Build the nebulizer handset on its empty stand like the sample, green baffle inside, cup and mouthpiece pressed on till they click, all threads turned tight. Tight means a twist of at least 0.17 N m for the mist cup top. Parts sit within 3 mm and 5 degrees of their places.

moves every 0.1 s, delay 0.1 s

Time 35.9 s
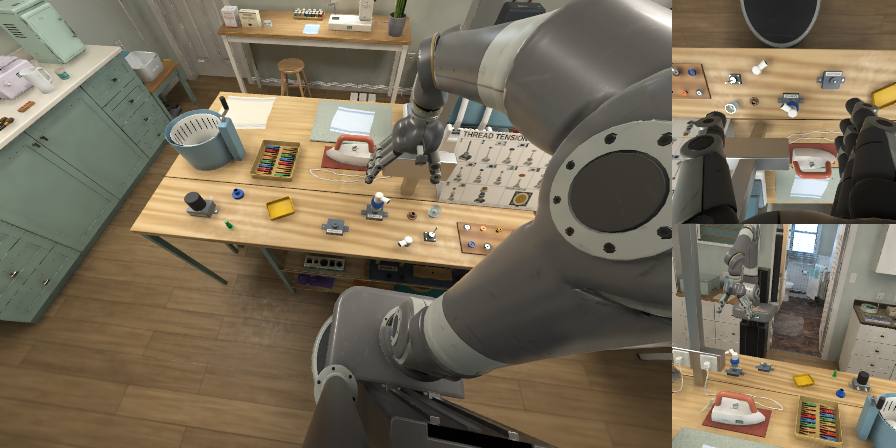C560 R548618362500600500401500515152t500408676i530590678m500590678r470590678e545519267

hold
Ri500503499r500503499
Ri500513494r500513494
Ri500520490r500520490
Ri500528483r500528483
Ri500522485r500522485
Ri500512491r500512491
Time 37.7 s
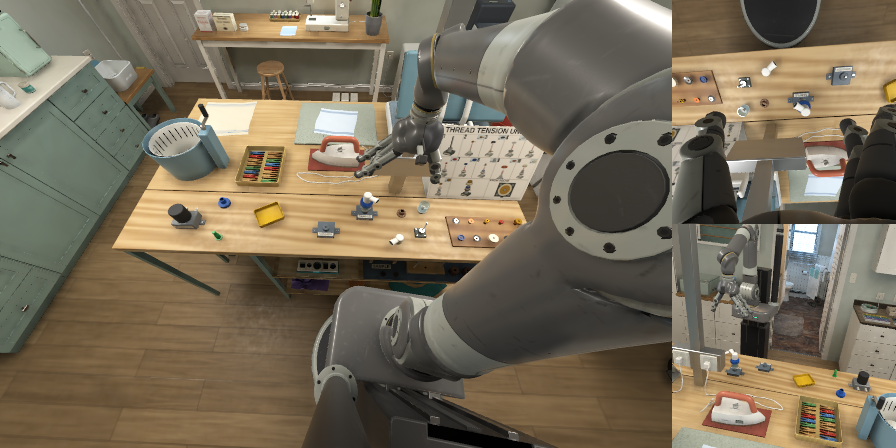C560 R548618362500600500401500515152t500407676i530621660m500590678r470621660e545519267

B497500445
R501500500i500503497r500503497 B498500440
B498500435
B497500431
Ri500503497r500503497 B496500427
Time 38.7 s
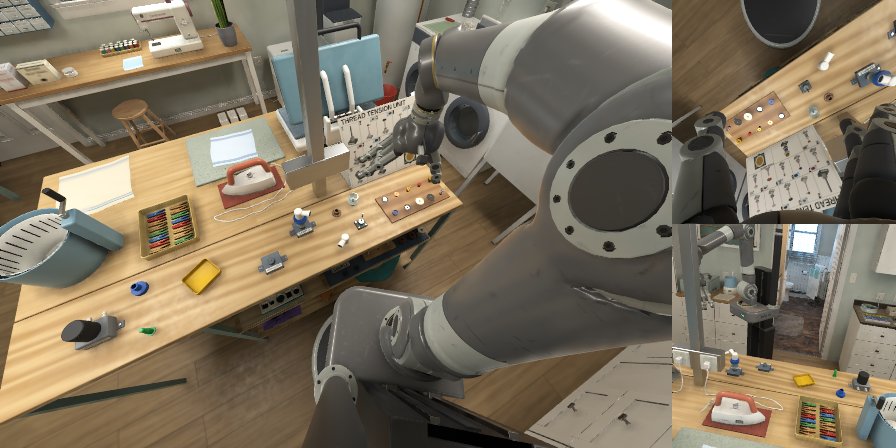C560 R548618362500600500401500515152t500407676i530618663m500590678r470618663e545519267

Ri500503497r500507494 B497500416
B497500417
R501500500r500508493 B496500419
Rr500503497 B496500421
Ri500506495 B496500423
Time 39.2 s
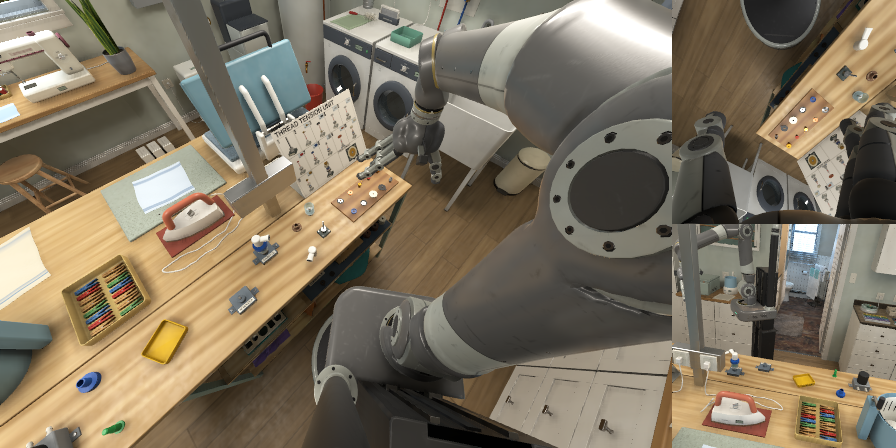C560 R548618361500600500401500515152t500407676i530616665m500590678r470625657e545519267

B497500427
B497500431
R499500500i500505496 B497500435
Ri500505496 B497500440
Ri500505496 B498500446
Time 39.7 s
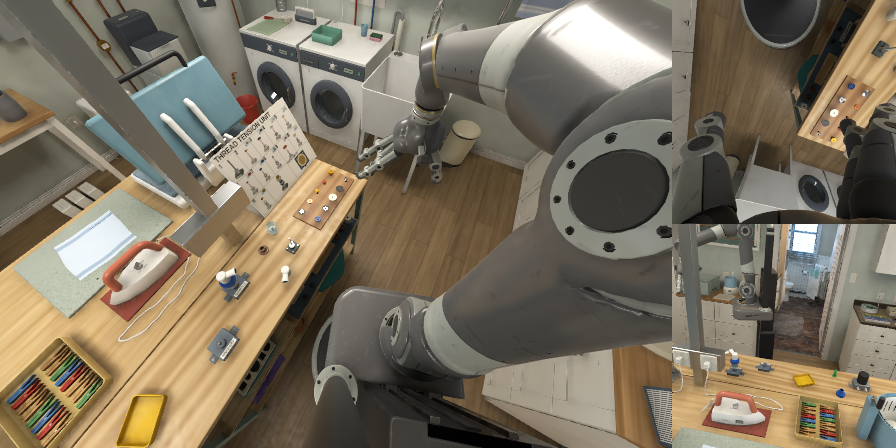C560 R548618362500600500401500515152t500407676i530620662m500590678r470625657e545519267

Ri500504496 B498500451
B498500457
B498500464
B499500471
R499500500 B499500479
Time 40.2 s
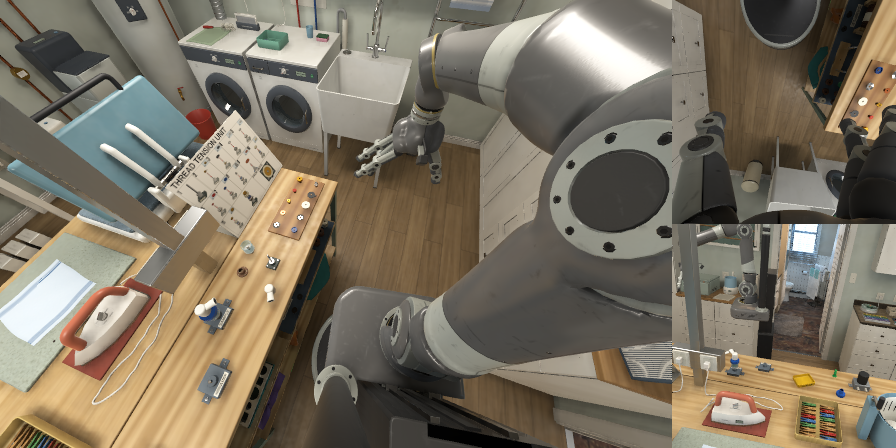C560 R548618362500600500401500515152t500407676i530624657m500590678r470625657e545519267

B499500486
R499500500 B499500493
B496500498
B486500500
B473500500
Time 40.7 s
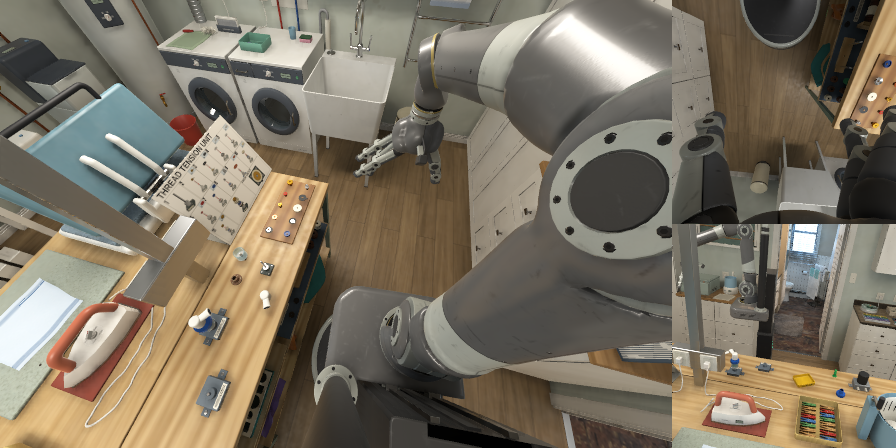C560 R548618361500600500401500515152t500407676i530624657m500590678r470625657e544519266

R499498496 B460500500
B450500499
B444500499
B440500499
B440500500
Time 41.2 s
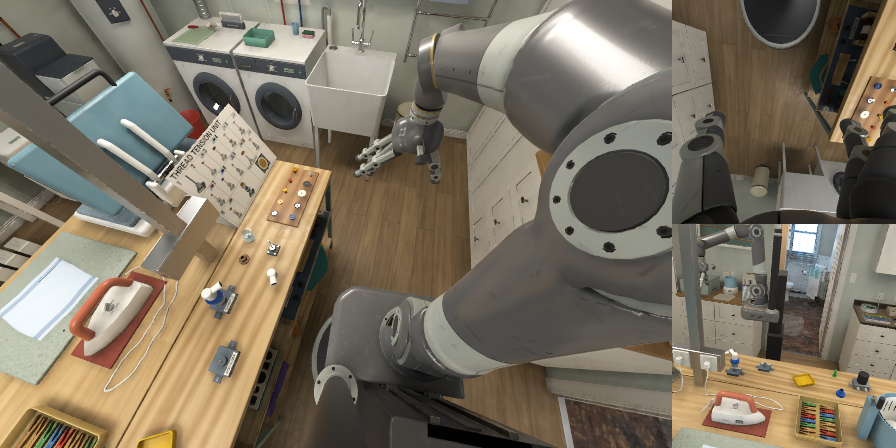C560 R548618361500600500401500515152t500407676i530624657m500590678r470625657e544519264

B442500500
B449500500
B457500500
B469500500
B482500500
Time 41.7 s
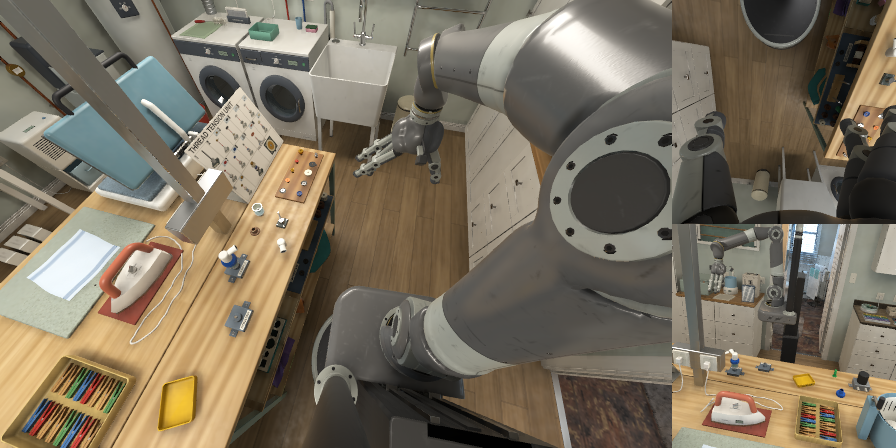C560 R548618362500600500401500515152t500407676i530624657m500590678r470625657e544519266

B494500502
B500500507
B501500514
B500500522
B500500529
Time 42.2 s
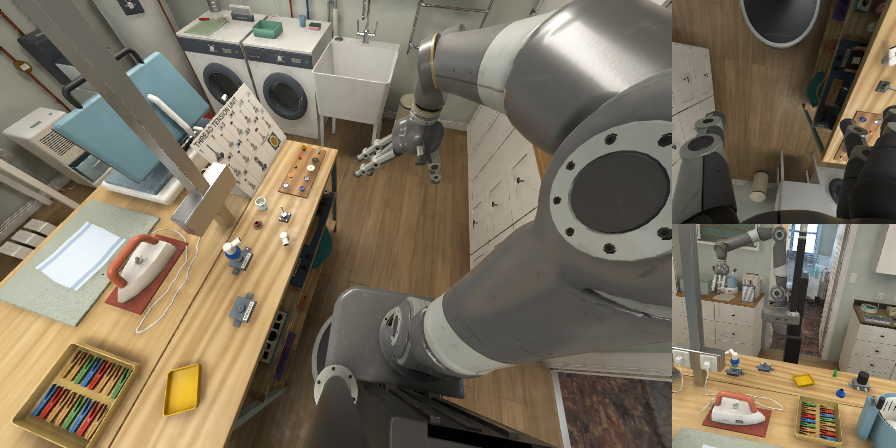C560 R548618361500600500401500515152t500407676i530624657m500590678r470625657e544519267

B500500536
B500500543
R499500500 B500500549
B500500555
B500500560
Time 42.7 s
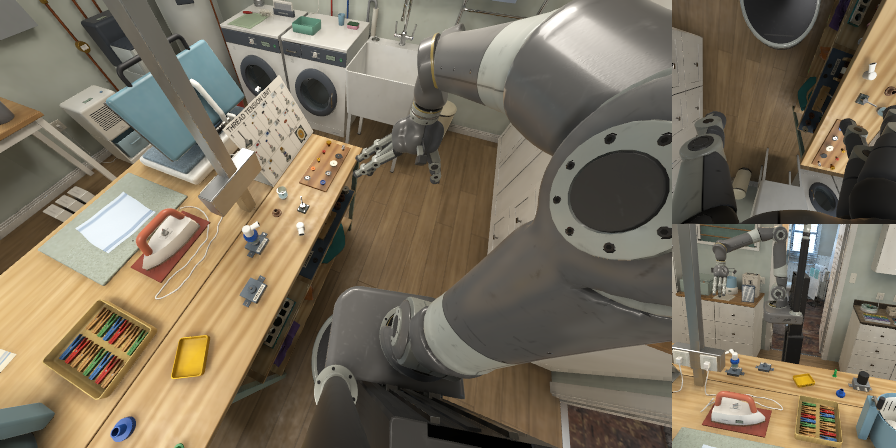C560 R548618362500600500401500515152t500407676i530624657m500590678r470625657e544519268

B500500565
B500500569
B500500573
R499500500 B500500577
B500500579
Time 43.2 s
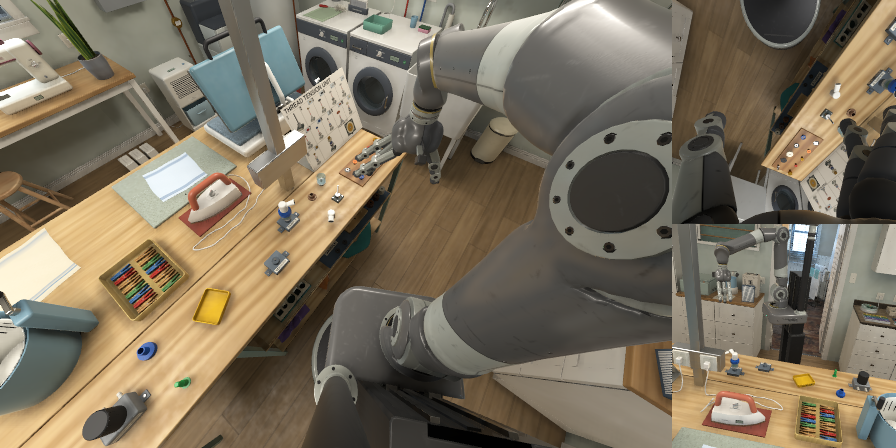C560 R547618362500600500401500515152t500407676i530624657m500590678r470625657e544519267

B500500581
B500500582
B501500583
B501500582
B500500581
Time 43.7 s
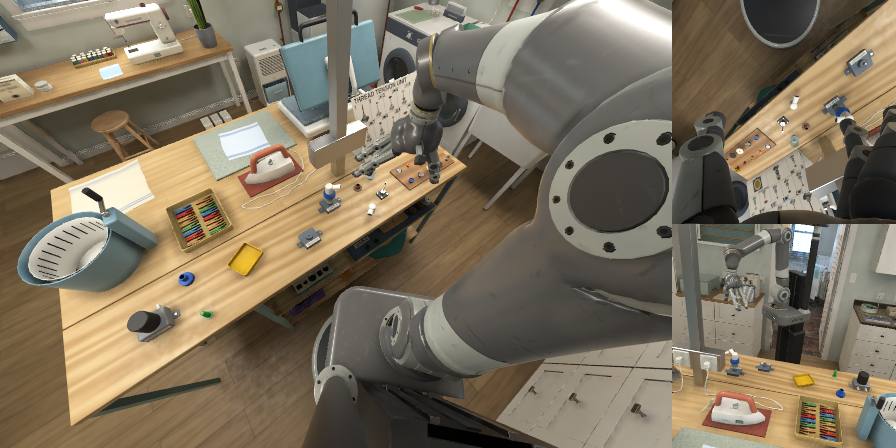C560 R547618362500600500401500515152t500407676i530624657m500590678r470625657e544519268

B500500580
B500500577
B500500574
R501500500 B500500570
B500500566
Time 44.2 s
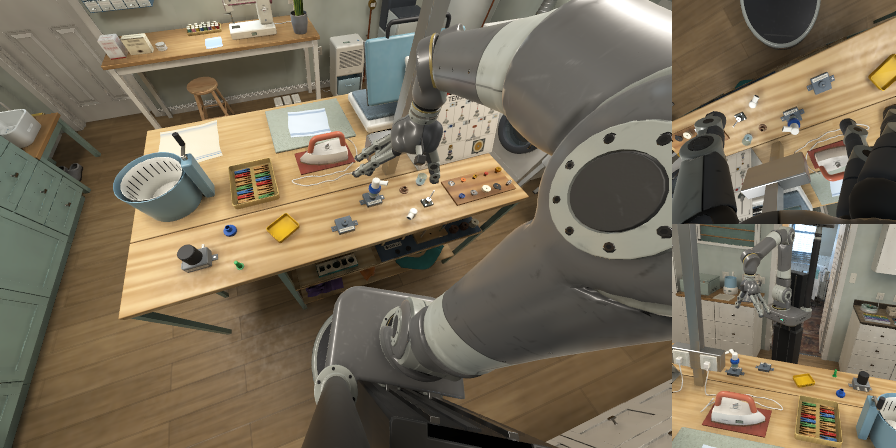C560 R547618362500600500401500515152t500407676i530624657m500590678r470625657e544519267

B500500561
B500500555
B500500549
B500500543
B500500537
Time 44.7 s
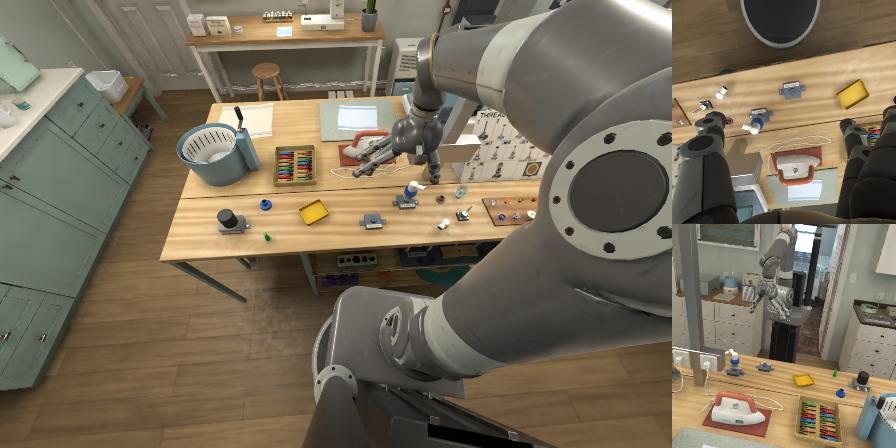C560 R547618362500600500401500515152t500407676i530624657m500590678r470625657e544519267

R501500500 B500500530
B500500522
B500500514
R501500500 B500500507
hold
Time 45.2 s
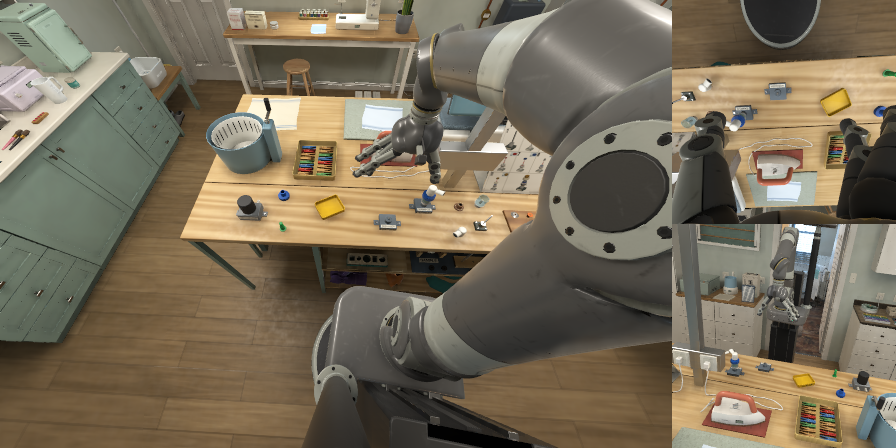C560 R548618362500600500401500515152t500407676i530624657m500590678r470625657e545519267

hold
R506503502t500502500m500499500
R512506503t500510500m500490500
R521510506500499500500t500512500m500488500
R528513508500498500500t500511499m500489499
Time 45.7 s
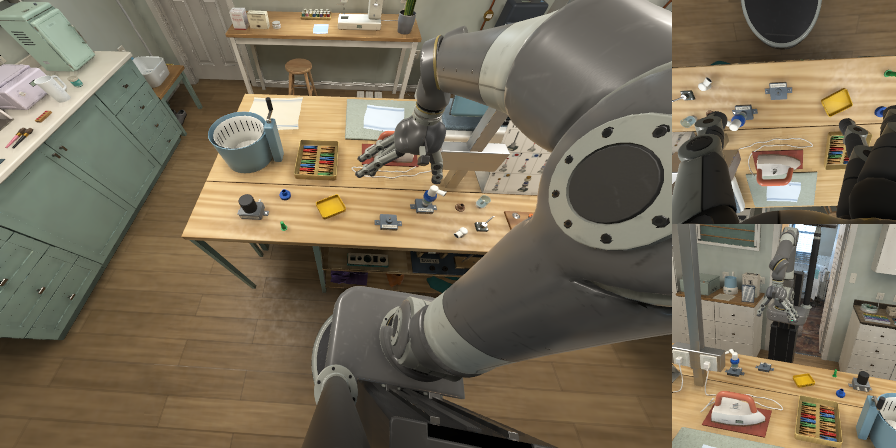C560 R551620363500600500401500515147t500414677i530624657m500584679r470625657e546519270

R536518510500498500500t500509499m500490499
R542521512500498500500t500507500m500489500
R546522513500497500500t500506500m500488500
R546522513501497499500t500506500m500488500
R545522513501497499500t500507500m500488500
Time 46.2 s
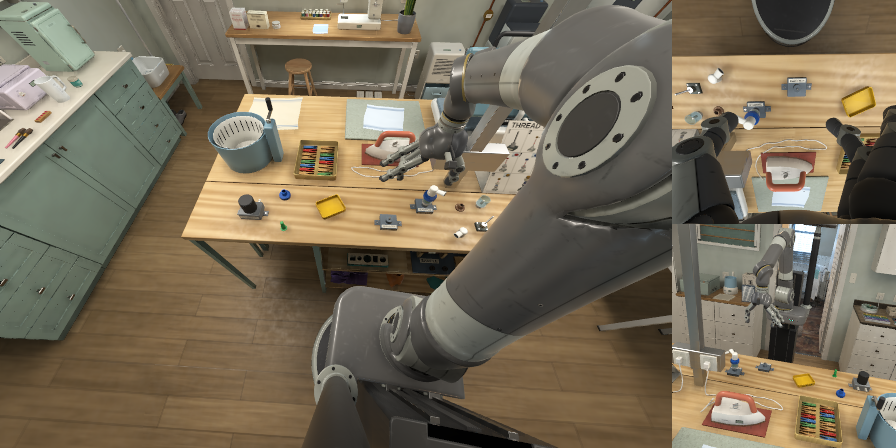C560 R573630369499600499401500510117t500426676i530625657m500566678r470625657e553522283

R545522513501496500500t500508500m500488500
R545523513500496500500t500508499m500488500
R545522513501496499500t500509499m500488500
R545522513501496499500t500509500m500488500
R545522512501496499500t500509500m500488500
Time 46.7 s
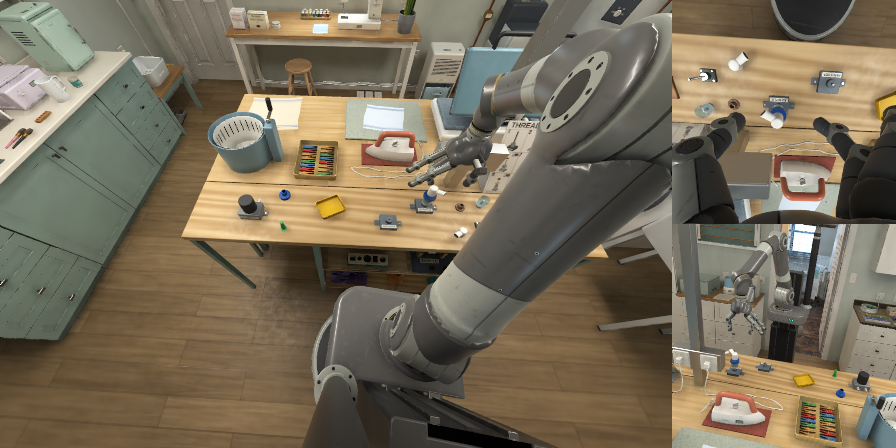C560 R598643376500600500400500503088t500437676i530625657m500548678r470625657e565529297

R546522513501496499500t500510500m500495500
R545522513501496500500t500510500m500496500
R545522513500496500500t500510500m500498500
R546522513500496499500t500512500
R546522513501497499500t500502500
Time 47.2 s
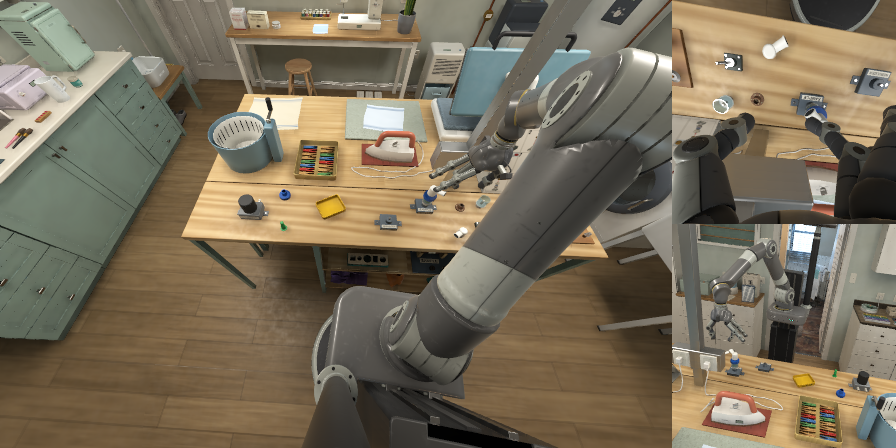C560 R623655383499600499400499495066t500450676i530625657m500539678r470625657e580541310

R545522512501497499500t500509499i500497503m500483497r500497503
R545522512501497499500t500503500i500501500m500499500r500501500
R545522513501497499500t500505500
R541521513501497499500t500503500i500501499r500501499
R535520511
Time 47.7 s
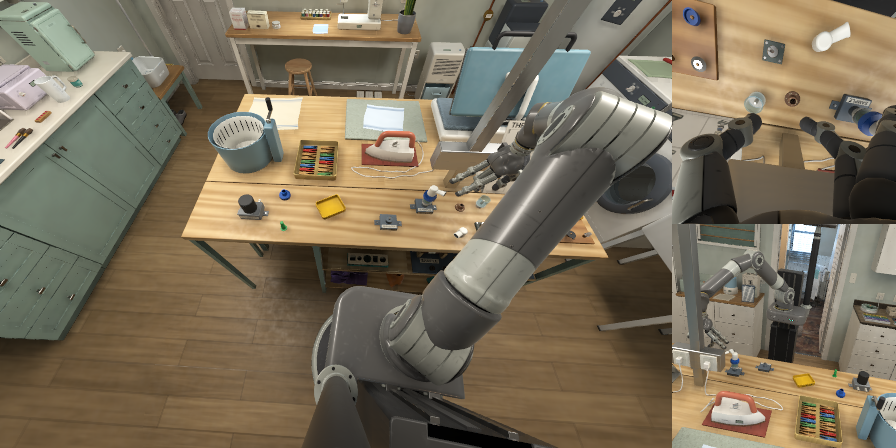C560 R648668390499600499401499489055t500458676i530624657m500536678r470624657e596559319

R526519508501499499500
R518518506i500502498
R510515504
R504510502i500503497
R501505500
